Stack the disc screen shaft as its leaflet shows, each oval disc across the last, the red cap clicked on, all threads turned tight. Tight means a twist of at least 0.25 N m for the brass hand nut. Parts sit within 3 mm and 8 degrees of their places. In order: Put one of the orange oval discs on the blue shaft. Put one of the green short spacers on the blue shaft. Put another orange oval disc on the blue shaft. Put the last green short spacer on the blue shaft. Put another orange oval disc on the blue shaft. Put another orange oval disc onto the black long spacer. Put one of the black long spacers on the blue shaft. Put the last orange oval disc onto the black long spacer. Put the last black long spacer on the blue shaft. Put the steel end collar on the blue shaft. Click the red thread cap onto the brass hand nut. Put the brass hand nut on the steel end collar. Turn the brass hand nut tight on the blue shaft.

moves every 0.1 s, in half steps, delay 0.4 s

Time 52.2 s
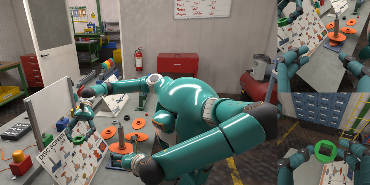C522 R431620412498550414402484493045t500474644i512539647m488532649e444610534 L483623387463548579593517534061t500540646i512461647m488462646e572562345

B479481500
B475478500
B472475500
B468471500
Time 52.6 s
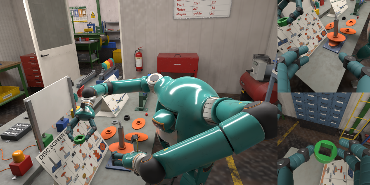C522 R433620416498550414402484493045t500474644i512539647m488532649e446610539 L485623391463548579593517534061t500540646i512461647m488462646e574562350

B465469500
B462466500
R501498502 B460465500
B459464500
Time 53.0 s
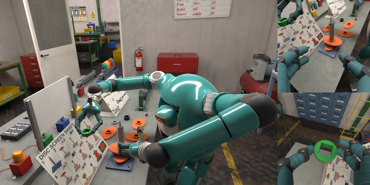C522 R438620431498550414402484493045t500474644i512539647m488532649e452610555 L490623405463548579593517534061t500540646i512461647m488462646e580562366

B458463500
B458462500
B458463500
B459464500
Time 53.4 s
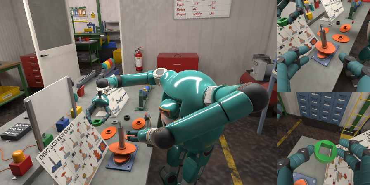C522 R446619452498550413402484493045t500474644i512539647m488532649e460610577 L498623427463548579593517534061t500540646i512461647m488462646e588562387

B460464500
B462466501
B464469501
B468471500
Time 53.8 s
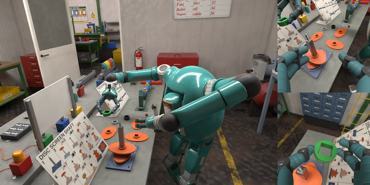C522 R455619476498550413402484493045t500474644i512539647m488532649e469610600 L507623450463548579593517534061t500540646i512461647m488462646e597562411

B471474500
B474477500
B478481500
B483485500
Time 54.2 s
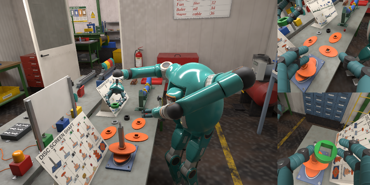C522 R463619497498550413402484493045t500474644i512539647m488532649e476610620 L515623471462548579593517534061t500540646i512461647m488462646e604562431

B487489500
B492493500
B497497500
hold
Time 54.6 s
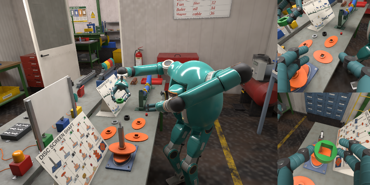C522 R468619510498550413402484493045t500474644i512539647m488532649e481610632 L520623485462548579593517534061t500540646i512461647m488462646e609562443

hold
R500506477 L495514517500498500500
R502510457 L489528540
R499516431 L481544561500496500500
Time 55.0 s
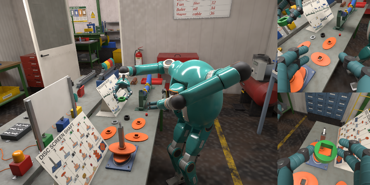C522 R469619514498550413402484493045t500474644i512539647m488532649e482610635 L521623488462548579593517534061t500540646i512461647m488462646e610562446

R498518412 L477554574501492498500
R499522400 L475562582501490498500
R499522400 L476562585500488500500
R501520415 L475564587498488499500
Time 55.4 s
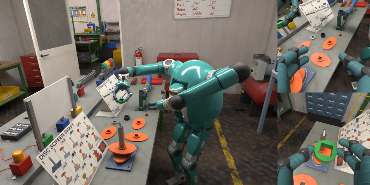C522 R469621507498550413402484493045t500474644i512539647m488532649e481611626 L519627494461548579592517535061t500540646i512461647m488462646e606563446

R501518432 L475564589498488499500
R499522458 L475562587500488500500
R500522479 L475564587501486498500
R500514494500502500500 L473564588501486498500
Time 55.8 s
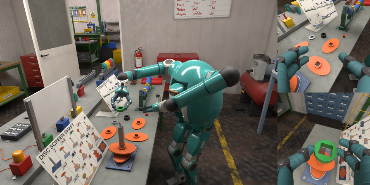C522 R469626485498550414402484492045t500474644i512539647m488532649e483613606 L513641512456548576589516542061t500540646i512461647m488462646e594570446

L473562588500488500500
L474562586500488500500
L474564586500488500500
L474562586500488500500e451612548
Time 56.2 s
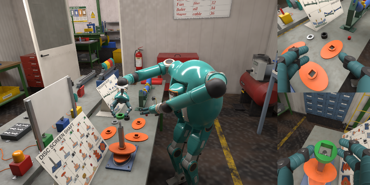C522 R469631477498550414402484493045t500474644i512539647m488532649e485614600 L507655531450549571586515550061t500540646i512461647m488462646e580588447

L474562584500490500500
L478562569500492500500
L484560549500494500500
L490552526499496502500
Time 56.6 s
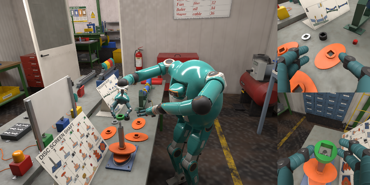C522 R469631477498551414402484493045t500474644i512539647m488532649e485614600 L501668550445550567581514556061t500540646i512461647m488462646e569613454

L497544510
L499526502
hold
hold
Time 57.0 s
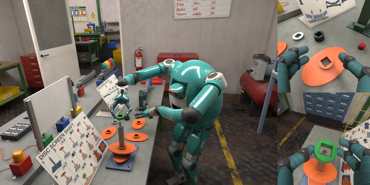C522 R469631478497550414402484493045t500474644i512539647m488532649e485614600 L497681564442550564579514560061t500540646i512461647m488462646e565630464

hold
R497508489 L495514505
R495516482499498502500e507498483 L487526511
R498528487501496502500 L488532511501498498500
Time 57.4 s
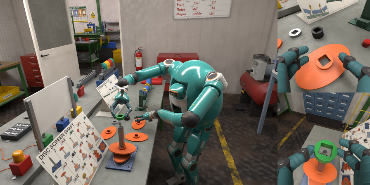C522 R469631477497550414402484493045t500474644i512539647m488532649e485614600 L497686564441550564578515561061t500540646i512461647m488462646e566633465

R499536496501496504500 L492530506
R500544500501496502500 L497528503
R500536500 L498522499
R500528500499498502500 L500512500
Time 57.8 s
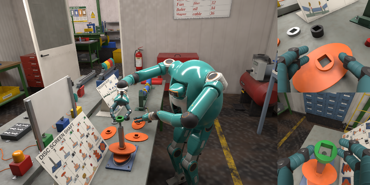C522 R469634475498551414402483492045t500474644i512539647m488532649e486615597 L495690566441550563578514561061t500540646i512461647m488462646e565636468

R500526500 L500508500498500499500
R498526499 Lt500501500
R498530499
R498540499
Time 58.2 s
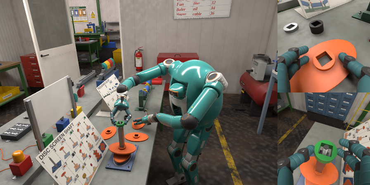C522 R469642475499551414402481489045t500474644i512539647m488532649e487619597 L494694566441550564578514561060t500539646i512461647m488462646e566639470

R498554499 Lt500502500
R498564499
R498568499
R496568499e512528495 Lt500503500
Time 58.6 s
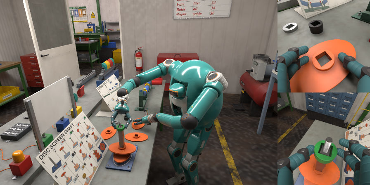C522 R469649475499551414402481489045t500474644i512539647m488532649e489623597 L494694566441550564578513561060t500538646i512461647m488462646e565639470

R496568499
R496562499
R498556499t500496502
R498542499t500494503
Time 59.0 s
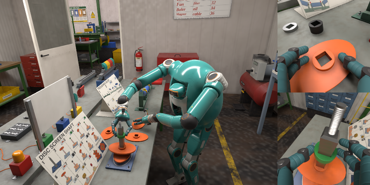C522 R469664475500551414402481489045t500473644i512539647m488532649e491631596 L494695566441550564578513561060t500539645i512461647m488462646e565639470

R499528498t500493503 Lt500503500
R501514498t500497502
Rt500502500 Lt500503501
Rt500506498
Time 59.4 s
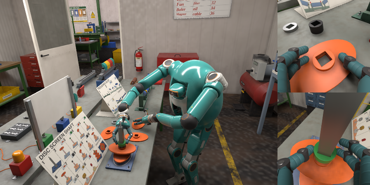C522 R469675475499551414402481489047t500471646i512539647m488531648e494636595 L494695566441550564578513561060t500539645i512461647m488462646e565639470

Rt500508496
Rt500509496 Lt500501500m500509500
Rt500510495 Lt500489500m500511500
R504500501501500498500t500512495 Lt500484500m500511500
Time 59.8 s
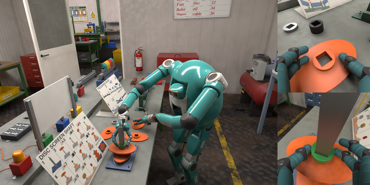C522 R468678475499551414403480489049t500467647i512539647m488527648e496638594 L494694566441550564578513561061t500540645i512461647m488462646e565639470

Rt500513495 Lm500510500
Rt500513497 Lm500510500
Lt500491499m500511500
R499498502 Lt500489499m500512499
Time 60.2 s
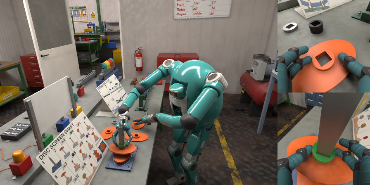C522 R469678475499551414402481490046t500471644i512539647m488530648e496638594 L494695566441550564578514561050t500533646i512461647m488469647e565639470

Lt500488499
Lt500489498
hold
hold
Rt500499501m500494499
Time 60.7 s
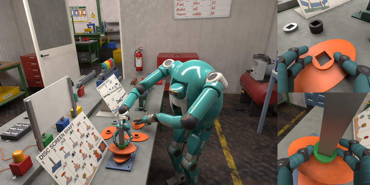C522 R469678475499551414402481490045t500472644i512539647m488531648e496638594 L494694566441550563578515561046t500528647i512461647m488469648e566639470

R497498503t500501500m500500501
Rt500499500i500502500m500502500
R498500506t500499499i500503500m500503500
R496494520t500497499i500505500m500504499
R496488534t500492500i500506500m500509499
R496484545t500492501i500503500m500507499
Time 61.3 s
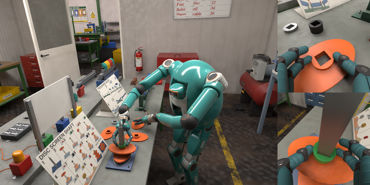C522 R469677475499551414402481490048t500470645i512539647m488531649e496637594 L494695566441550563578515561046t500528647i512461647m488469648e566639470

R493478552i500499500m500504499
R493468562i500496500m500500499
R494460571i500494500e476478578
R498444579t500499500
